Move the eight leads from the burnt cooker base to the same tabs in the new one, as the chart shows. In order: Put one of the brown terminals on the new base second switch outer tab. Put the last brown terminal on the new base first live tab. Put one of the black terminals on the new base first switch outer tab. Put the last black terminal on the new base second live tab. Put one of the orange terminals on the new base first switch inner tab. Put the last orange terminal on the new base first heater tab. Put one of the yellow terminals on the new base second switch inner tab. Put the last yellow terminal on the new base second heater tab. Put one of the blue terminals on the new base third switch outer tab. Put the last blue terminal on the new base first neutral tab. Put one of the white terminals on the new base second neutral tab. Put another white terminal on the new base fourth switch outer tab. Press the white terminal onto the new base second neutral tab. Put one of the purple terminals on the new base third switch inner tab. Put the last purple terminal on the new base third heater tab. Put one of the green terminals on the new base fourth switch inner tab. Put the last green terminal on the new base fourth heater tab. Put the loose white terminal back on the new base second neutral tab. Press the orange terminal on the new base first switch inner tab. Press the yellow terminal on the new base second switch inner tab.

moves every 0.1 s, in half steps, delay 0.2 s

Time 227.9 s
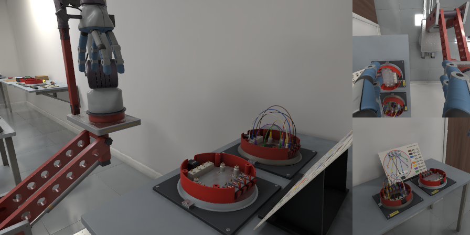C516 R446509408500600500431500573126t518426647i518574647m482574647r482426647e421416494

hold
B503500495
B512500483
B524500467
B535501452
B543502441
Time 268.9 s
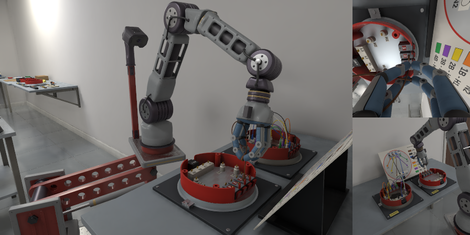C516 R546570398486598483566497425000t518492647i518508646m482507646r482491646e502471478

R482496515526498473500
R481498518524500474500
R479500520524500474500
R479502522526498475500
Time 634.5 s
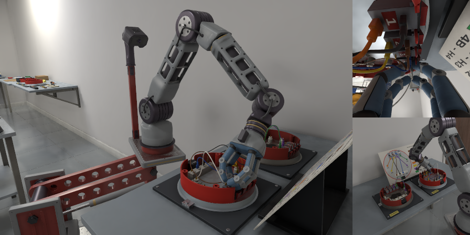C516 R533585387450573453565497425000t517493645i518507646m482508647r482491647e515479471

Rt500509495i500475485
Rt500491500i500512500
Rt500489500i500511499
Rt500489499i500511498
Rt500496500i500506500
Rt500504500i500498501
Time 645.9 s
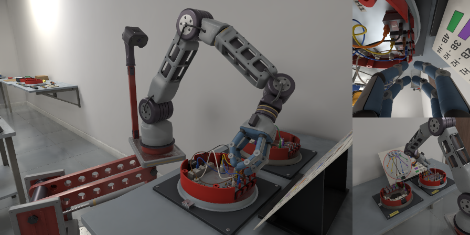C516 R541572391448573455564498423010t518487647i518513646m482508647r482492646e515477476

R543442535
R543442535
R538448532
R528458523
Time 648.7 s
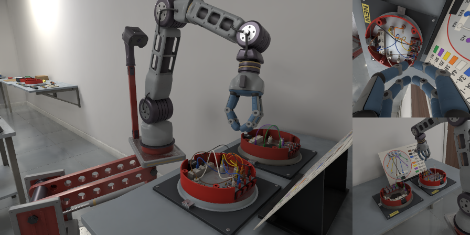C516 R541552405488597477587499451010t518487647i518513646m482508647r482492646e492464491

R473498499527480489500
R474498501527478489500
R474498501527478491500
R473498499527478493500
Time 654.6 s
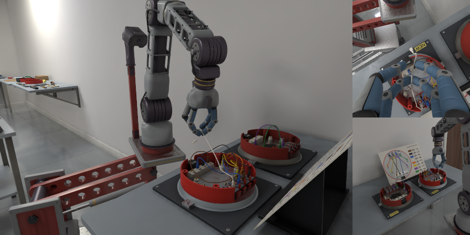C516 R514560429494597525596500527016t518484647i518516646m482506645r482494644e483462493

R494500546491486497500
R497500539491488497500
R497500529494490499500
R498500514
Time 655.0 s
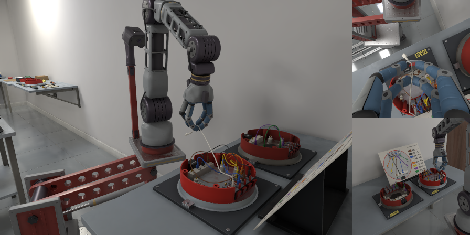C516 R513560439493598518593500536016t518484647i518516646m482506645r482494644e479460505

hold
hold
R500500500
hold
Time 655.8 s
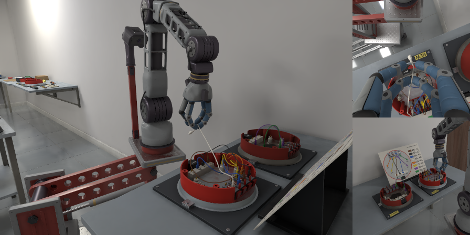C516 R513560440493598517592500538016t518484647i518516646m482506645r482494644e478459507

hold
hold
hold
hold
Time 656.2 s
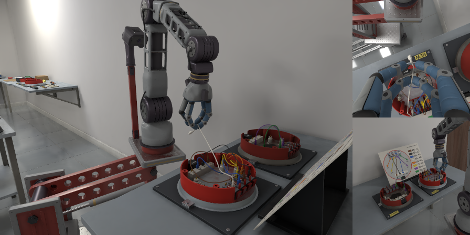C516 R513560440493598517592500538016t518484647i518516646m482506645r482494644e478459507

hold
hold
hold
R499500504494498503500
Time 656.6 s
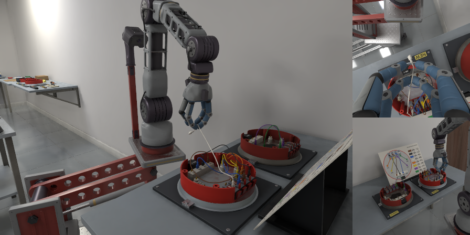C516 R513560440493598517592500538016t518484647i518516646m482506645r482494644e478459507

R499498508489496508500
R500496512482494513500
R498498513478492516500
R497498517477492518500
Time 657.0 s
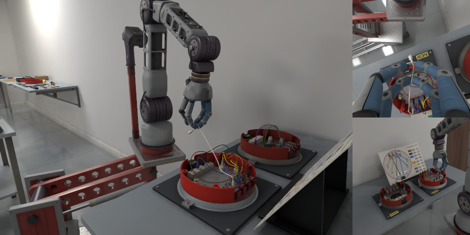C516 R512560442487599509591509541016t518484647i518516646m482506645r482494644e476459511

R496498515475492519500
R496496515475492519500
R496496515476492516500
R498498513482494513500
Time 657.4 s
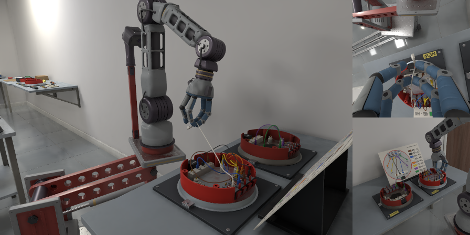C516 R511559444474596489586528543016t518484647i518516646m482506645r482494644e473459517

R497498509486496511500
R499500504
R500500502498498502500
hold
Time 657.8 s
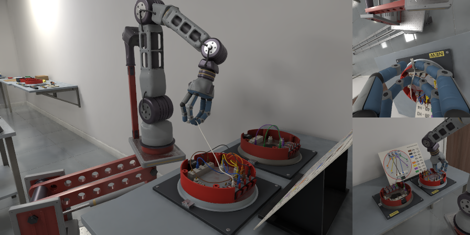C516 R511559446467592478582540542016t518484647i518516646m482506645r482494644e471459519

R500500500500500500500
hold
hold
hold
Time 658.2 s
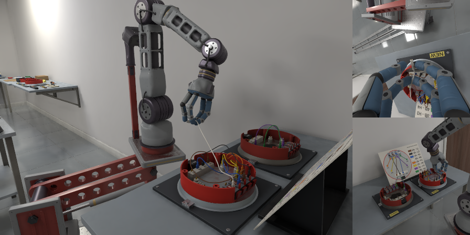C516 R511559446467592478581540542016t518484647i518516646m482506645r482494644e471459519

R500500502500502500500
R500500502500504500500
R498498502500506500500
R498498502
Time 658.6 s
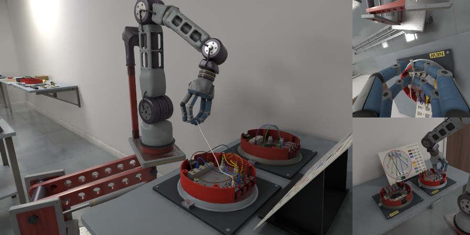C516 R511559446466592478582540541016t518484647i518516646m482506645r482494644e471459519

R500500502500502500500
hold
hold
hold
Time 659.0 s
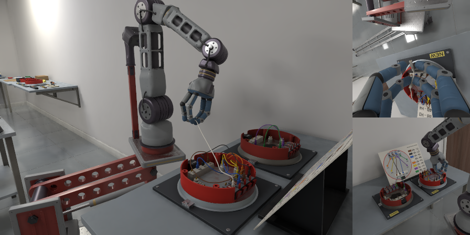C516 R510559447466592479583540539016t518484647i518516646m482506645r482494644e471459519

hold
hold
hold
hold
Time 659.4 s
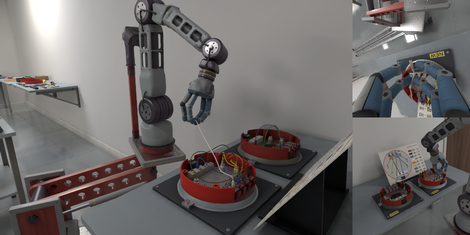C516 R510559447466592479583540539016t518484647i518516646m482506645r482494644e471459519

Rt500510499i500490499
hold
hold
Rt500505500i500494499
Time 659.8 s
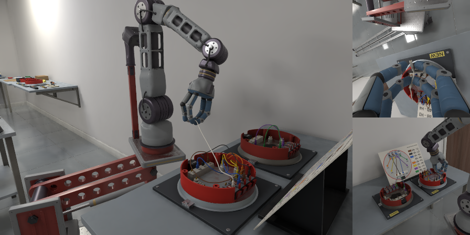C516 R510559447466592479583540539004t518490646i518511646m482506645r482494644e471459519

Rt500507498i500490497
Rt500509497i500487495
Rt500511496i500484493
Rt501512494i500481491
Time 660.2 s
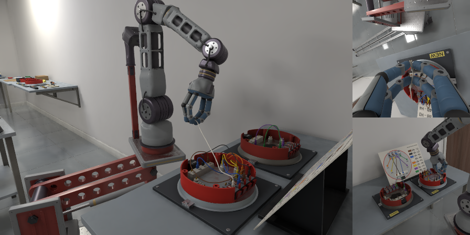C516 R510559447466592479583540539002t518492647i518510647m482506645r482494644e471459519

Rt501513493i500479489
hold
hold
hold
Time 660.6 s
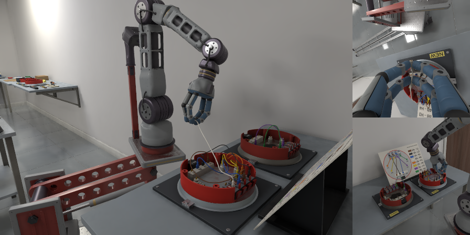C516 R510559447466592479583540539000t519493646i518509647m482506645r482494644e471459519

Rt498499500i500498499
Rt497498500i500497499
Ri500496499
Ri500494499
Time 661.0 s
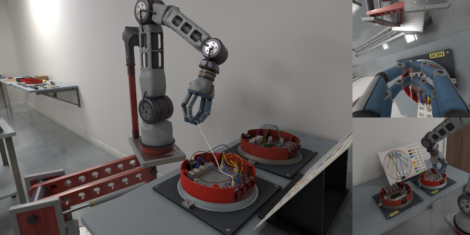C516 R510559447466592479583540539003t518490647i518510647m482506645r482494644e471459519

Rt500503500i500493499
Rt502506499i500493498
hold
hold
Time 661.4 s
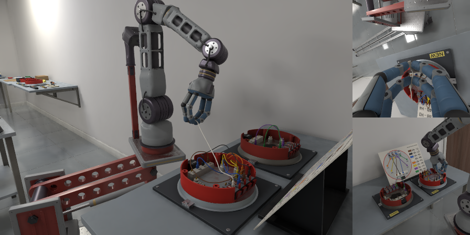C516 R510559447466592479583540539003t517489648i518508648m482506644r482494644e471459519

Rt501504498i500500498
Rt501506496i500500497
Rt501507495i500499496
Rt501506495i500496496
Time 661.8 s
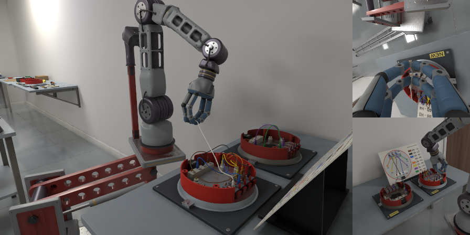C516 R510559447466592479583540539003t519492647i518511647m482506644r482494644e471459519

Rt500504498i500493498
Rt499502500i500489498
Rt498501503i500487500
Rt497500503i500488500
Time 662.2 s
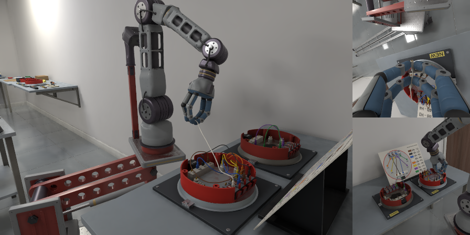C516 R510559447466592479583540539002t519493645i518511646m482506644r482494644e471459519

Rt498502502i500487499
Rt499504500i500487497
hold
hold
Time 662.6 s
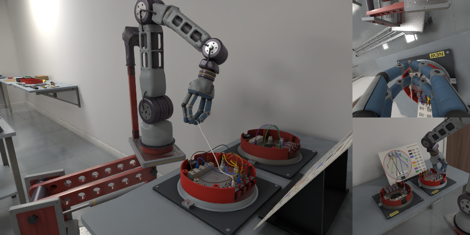C516 R510559447466592479583540539002t516488650i518506649m482506644r482494644e471459519

hold
hold
R500504500508502501500
R500508498518504501500
R499512496527506501500
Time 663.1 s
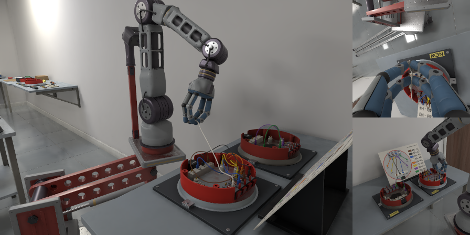C516 R510559447466592480583540539002t516488650i518506649m482506644r482494644e472459518

R498516498531508503500
R498518498533508504500
R498518498533508504500
R498518498533508504500
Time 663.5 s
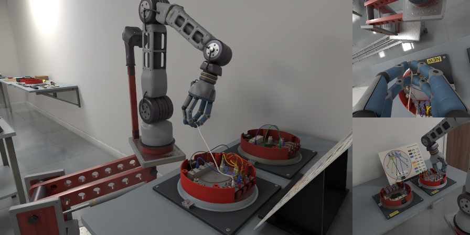C516 R510562447464593501584533543002t516488650i518506649m482506644r482494644e480459509

R498520498535508504500
R498520500535508502500
R496520501535508502500
R496520501533508504500
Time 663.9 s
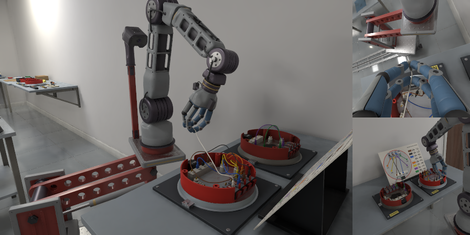C516 R510566447462588527586524545002t516488650i518506649m482506645r482494644e488462495

R498520500533508504500
R498520500535508504500
R496520503535508504500
R496520503533508502500
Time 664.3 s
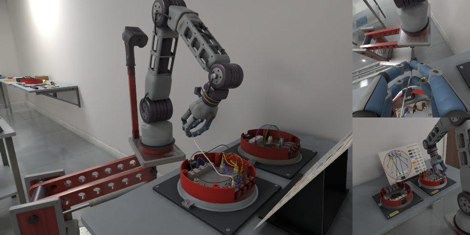C516 R509570448462577551588515545002t516488650i518505649m482506645r482494644e494467481

R496520503533508502500
R496520503535508504500
R497520505533508504500
R498516502527506503500
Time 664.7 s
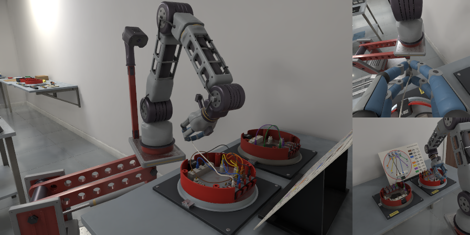C516 R508574449463560571591506542002t516488650i518505649m482506645r482494644e498475467

R498512502521506502500
hold
hold
R500500500500500500500
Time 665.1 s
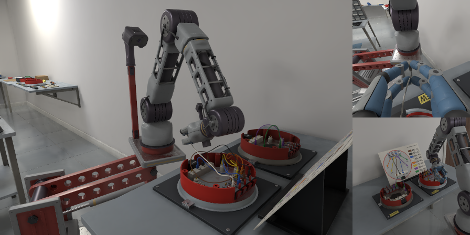C516 R508576450466545583593501538002t516488650i518505649m482506645r482494644e500481459

hold
hold
R497500505
R495500509
